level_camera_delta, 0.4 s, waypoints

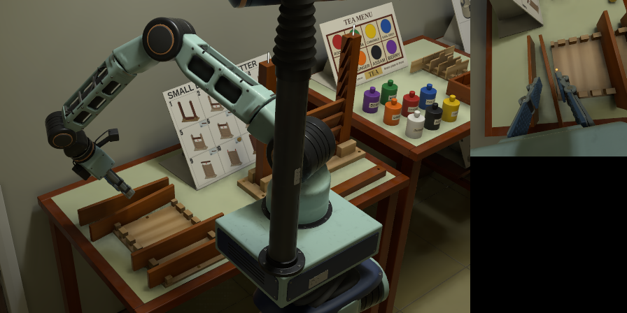R -287 1046 1445, 38 85 37, 69 0 -73, 34. Base. Camera 1169, 0 55 84, 100 -1 0

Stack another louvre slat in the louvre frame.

R549581547501501500491 B500500500
